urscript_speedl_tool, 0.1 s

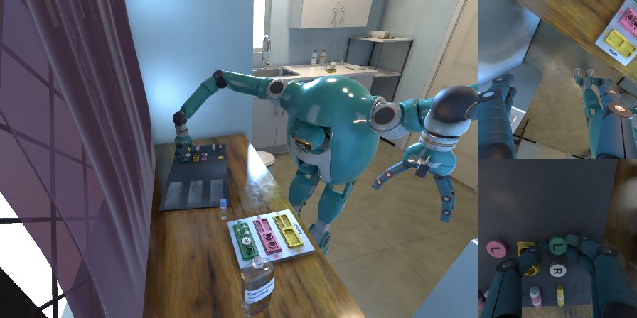R -304 663 1086, -1 100 0, -100 -1 -8, 25, tips 0 -22 146, 12 20 147, -12 20 147. L 412 386 430, 0 100 0, -68 0 73, 126, tips 0 75 145, 12 -74 147, -12 -74 147. Base. Camera 689, -1 53 85, 100 2 0

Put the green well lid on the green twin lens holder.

speedl(in_tool([0.000, 0.000, 0.000, 0.00, 0.00, 0.00]), a=5) # right
rq_move(237) # right
set_thumb([0.000, 0.036, -0.010]) # right
set_index([0.000, -0.029, -0.010]) # right
set_middle([0.000, -0.024, -0.010]) # right
speedl(in_tool([0.000, 0.000, 0.000, 0.00, 0.00, 0.00]), a=5) # left
rq_move(0) # left
set_thumb([0.000, 0.000, 0.000]) # left
set_index([0.000, 0.000, 0.000]) # left
set_middle([0.000, 0.000, 0.000]) # left
set_base([0.000, 0.000, 0.00])
